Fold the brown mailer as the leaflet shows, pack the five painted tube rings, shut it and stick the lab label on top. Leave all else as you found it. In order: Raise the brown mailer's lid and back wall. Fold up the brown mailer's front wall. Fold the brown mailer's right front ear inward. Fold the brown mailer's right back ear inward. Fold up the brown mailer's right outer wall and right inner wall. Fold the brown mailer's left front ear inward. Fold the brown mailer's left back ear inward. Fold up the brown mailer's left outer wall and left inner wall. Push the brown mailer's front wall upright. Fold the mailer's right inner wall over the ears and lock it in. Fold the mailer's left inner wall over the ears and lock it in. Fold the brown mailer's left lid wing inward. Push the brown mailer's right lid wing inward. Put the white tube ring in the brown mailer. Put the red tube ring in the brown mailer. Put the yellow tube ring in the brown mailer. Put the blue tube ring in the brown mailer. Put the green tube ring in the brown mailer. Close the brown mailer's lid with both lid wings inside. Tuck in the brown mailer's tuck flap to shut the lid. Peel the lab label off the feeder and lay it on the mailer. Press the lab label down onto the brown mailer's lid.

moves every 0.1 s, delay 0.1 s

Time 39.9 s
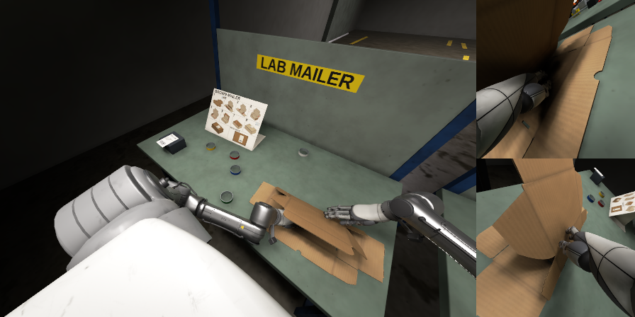C546 R617660314520597488416523549041t530605601i529659597m505666610r481656605e631586225 L555683324515599504404515476036t532392596i529345604m505333609r481344605e437627331

R501499501i504497504
R509493507500498501500i504497505 Lt498507508m501510511
R518486514502498503500i503497505
R527483518504500506500i501497504 Lt498508509m501511511
R534485515505502508500i500497504 Lt498506507m501511511
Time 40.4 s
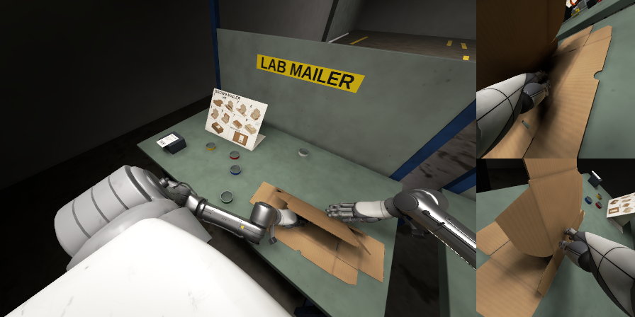C546 R621656318517598490415519548040t530605601i531657601m505666610r481656605e631584229 L555683324515599504404515476036t531392596i529345604m505333609r481343605e437627331

R539488507506506509500i500497504e501493507 Lt499505506m501511511
R541492497505509508500i500497504 Lt499504507m501511511
R541494489504512506500i499498503 Lt499505507
R538496483503514504500 Lt499503505
R536496478502515501500i499500500 Lt499503504
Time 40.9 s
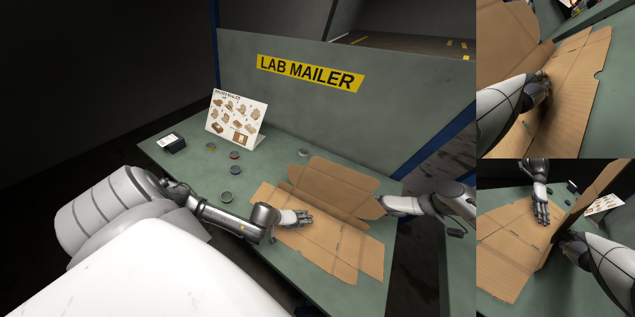C546 R641651319502600498421503562039t530605601i530653607m505666610r481656605e632582226 L555683324515599504404516476036t531392596i529345604m505334609r481343605e437627331

R534496474500516499500i499501498 Lm501511512
R533496472498517498500i499501499e509493473
R528496471497517497500i499502498e509491471 L498503498m501512512
R516497466497517497500 L498493498499497505500t499503504m502511511e509496510
R500498460496515497500 L497481499499495505500
